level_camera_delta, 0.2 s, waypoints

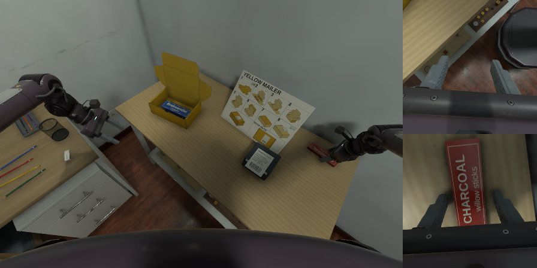R 596 700 375, -7 96 28, 79 -11 60, 69. L -346 563 399, 57 82 0, -1 0 -100, 64. Base. Head 0 54. Camera 719, 0 82 58, 100 0 0

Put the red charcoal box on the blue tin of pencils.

R500501499500500500464 L500500500 B500500500 E500500
